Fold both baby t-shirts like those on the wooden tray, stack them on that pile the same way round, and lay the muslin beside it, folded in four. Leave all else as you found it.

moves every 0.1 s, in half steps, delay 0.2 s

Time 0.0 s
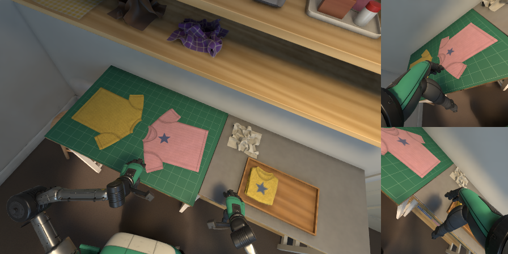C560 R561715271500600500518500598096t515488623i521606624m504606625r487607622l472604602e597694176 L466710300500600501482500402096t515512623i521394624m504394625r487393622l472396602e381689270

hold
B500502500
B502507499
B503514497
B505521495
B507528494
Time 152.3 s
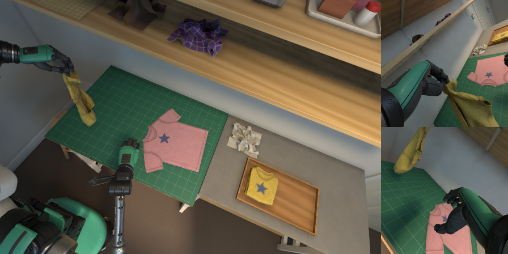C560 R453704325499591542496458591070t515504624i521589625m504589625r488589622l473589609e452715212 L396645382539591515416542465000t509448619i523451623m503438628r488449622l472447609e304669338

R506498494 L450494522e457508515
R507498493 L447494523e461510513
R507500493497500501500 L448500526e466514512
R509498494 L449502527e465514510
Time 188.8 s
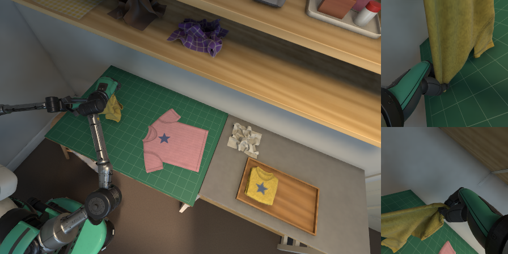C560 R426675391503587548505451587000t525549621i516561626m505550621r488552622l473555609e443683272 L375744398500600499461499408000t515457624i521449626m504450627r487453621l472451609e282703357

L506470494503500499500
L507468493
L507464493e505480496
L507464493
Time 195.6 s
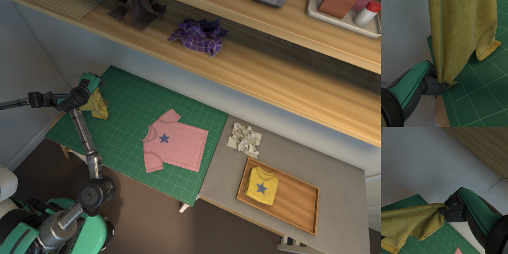C560 R406678396502588548505452587000t525549621i516561626m505550621r488552622l473555609e437680279 L355746406502600500460501408000t519455624i522447626m504450627r487453621l472451609e262705354

R480492506501500498500 L464500515
R480492506 L464500515
R481494504 L466500516
R481494504502498501500 L466500516
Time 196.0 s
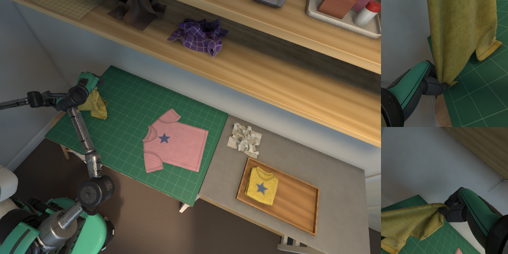C560 R404678397502588548504452587000t525549621i516561626m505550621r488552622l473555609e436679281 L353746406502600500460501408000t519455624i522447626m504450627r487453621l472451609e261706354

R480494506 L464500515
R480492506 L464500515
R478492505 L464500515
R478492505e490490501 L466500516
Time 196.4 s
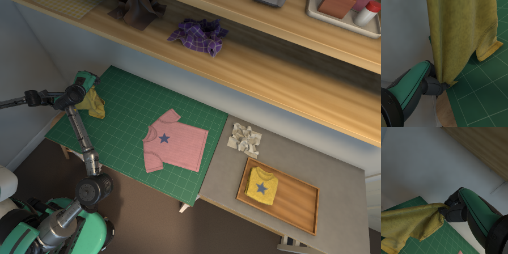C560 R401678399501587549503451587000t525549621i516561626m505550621r488552622l473555609e434679282 L350746408502600500460501408000t519455624i522447626m504450627r487453621l472451609e259706353

R481492504501498498500 L466500516
R481492504 L464500515
R480494506 L464500515501496506500
R478494507 L464500515
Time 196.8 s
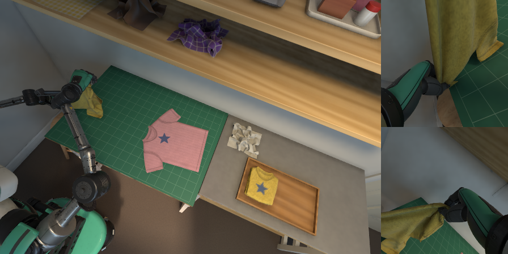C560 R397678400502587549502451587000t525549621i516561626m505550621r488552622l473555609e432678284 L347746409502600500460501409000t519455624i522447626m504450627r487453621l472451609e257707353

R480494506502498501500 L466500516
R480494506 L466500516
R480494506 L464500515
R480494506500500500500 L464500515
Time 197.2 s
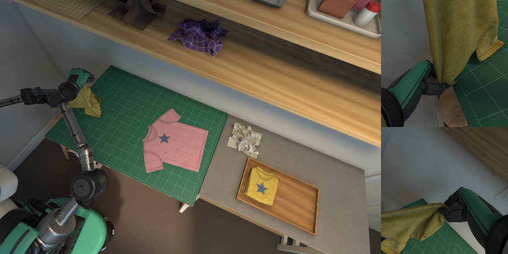C560 R394678401501587549501451587000t525549621i516561626m505550621r488552622l473555609e430678285 L344746410501600500460501408000t519455624i522447626m504450627r487453621l472451609e256707352

R480494506 L464500515
R478494505500498500500 L464500515
R480494506 L463500517t502464478
R480494506 L463500517e485496493
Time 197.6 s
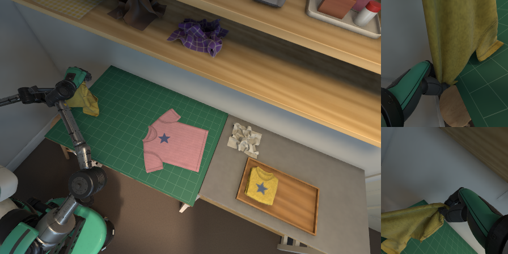C560 R390678403501587549501451587000t525549621i516561626m505550621r488552622l473555609e428677287 L341746411501600500460501408000t519455624i522447626m504450627r487453621l472451609e254707351

R477494506 L462500518e485494493
R477494506501498498500e490496505 L459500519
R477496506e490494505 L460500517
R478494505e490494505 L460498517502496504500m501508495
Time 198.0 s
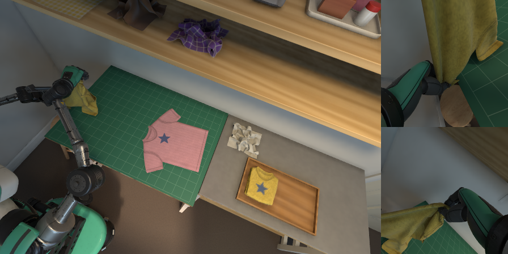C560 R387678404500587549500451587000t525549621i516561626m505550621r488552622l473555609e425677289 L339746412501600500460501408000t524455623i522446627m505454625r487453621l472451609e252707351

R478496505e488498507 L464500515
R481496507e490498505 L462498518
R482498505500498500500e493498503 L466498516
L471496512501496503500m500501499
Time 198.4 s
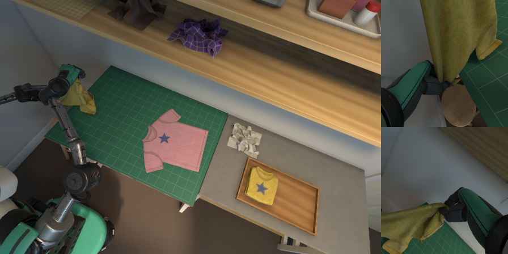C560 R383677405500587549499451587000t525549621i515561626m505550621r488552622l473555609e423676291 L336746413501600500460501408000t527452623i522445627m505461621r487453621l472451609e250707350

Lt492469481
R498496499 L480498509
hold
hold
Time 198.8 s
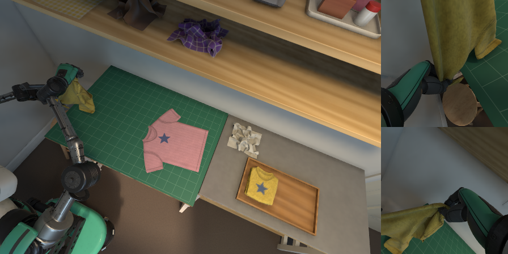C560 R381678406499587549498451587000t525549621i515561626m505550621r488552622l473555609e422676291 L334746414500600500461500408000t531449621i522445627m505464619r487453621l472451609e249706349

hold
hold
hold
hold
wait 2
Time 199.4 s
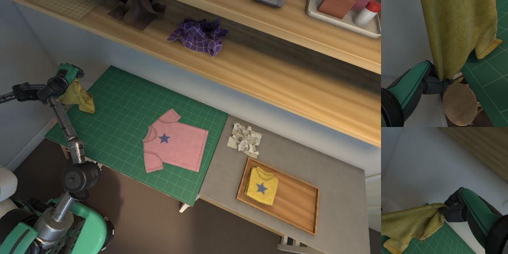C560 R382678406499587549498451587000t525549621i515561626m505550621r488552622l473555609e422676291 L334747414500600500461500408000t531449621i522445627m505464619r487453621l472451609e250706349

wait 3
R490496501 L476498511
R484498502 L471500512
R481498504 L468500513501496503500
R481498504 L467500514
R481498504502498501500 L466498516t489473483
R481498504 L464498515
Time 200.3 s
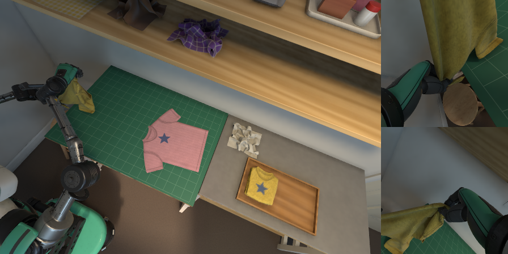C560 R380678407499587549498451587000t525549621i515561626m505550621r488552622l473555609e421676292 L333747415500600500461500408000t533447620i521445627m505464619r487453621l472451609e249707349

R481498504 L464498515
R481498504 L466498516
R484498502 L469496515t483476486
hold
